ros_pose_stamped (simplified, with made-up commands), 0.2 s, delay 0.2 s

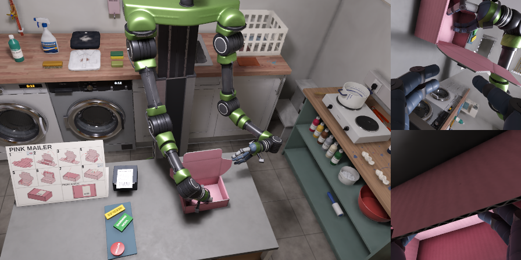R 593 -33 22, -37 10 -92, -38 -92 5, 60, tips 0 -39 145, 12 39 146, -12 38 146. L 489 184 165, 4 -90 -43, 22 -41 89, 45, tips 0 32 145, 12 -31 146, -12 -31 147. Base. Camera 1364 -410 1354, -66 27 -70, 28 95 9
right_pose: {position: {x: 0.5933, y: -0.0330, z: 0.0221}, orientation: {x: -0.961, y: 0.194, z: 0.197, w: 0.013}}
right_gripper: {position: 0.0605}
right_thumb: {thumb_x: 0.0000, thumb_y: -0.0391, thumb_z: 0.1454}
right_index: {index_x: 0.0115, index_y: 0.0390, index_z: 0.1464}
right_middle: {middle_x: -0.0115, middle_y: 0.0379, middle_z: 0.1465}
left_pose: {position: {x: 0.4888, y: 0.1843, z: 0.1650}, orientation: {x: 0.838, y: 0.103, z: -0.040, w: 0.534}}
left_gripper: {position: 0.0455}
left_thumb: {thumb_x: 0.0000, thumb_y: 0.0319, thumb_z: 0.1450}
left_index: {index_x: 0.0115, index_y: -0.0307, index_z: 0.1464}
left_middle: {middle_x: -0.0115, middle_y: -0.0307, middle_z: 0.1468}
base: {forward: 0.0000, left: 0.0000, turn_left: 0.000}

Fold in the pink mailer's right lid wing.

right_pose: {position: {x: 0.5905, y: -0.0347, z: 0.0097}, orientation: {x: -0.961, y: 0.189, z: 0.199, w: 0.018}}
right_gripper: {position: 0.0600}
right_thumb: {thumb_x: 0.0000, thumb_y: -0.0399, thumb_z: 0.1455}
right_index: {index_x: 0.0115, index_y: 0.0360, index_z: 0.1484}
right_middle: {middle_x: -0.0115, middle_y: 0.0377, middle_z: 0.1466}
left_pose: {position: {x: 0.4803, y: 0.1515, z: 0.1619}, orientation: {x: 0.797, y: 0.083, z: -0.031, w: 0.598}}
left_gripper: {position: 0.0456}
left_index: {index_x: 0.0115, index_y: -0.0308, index_z: 0.1463}
left_middle: {middle_x: -0.0115, middle_y: -0.0308, middle_z: 0.1472}
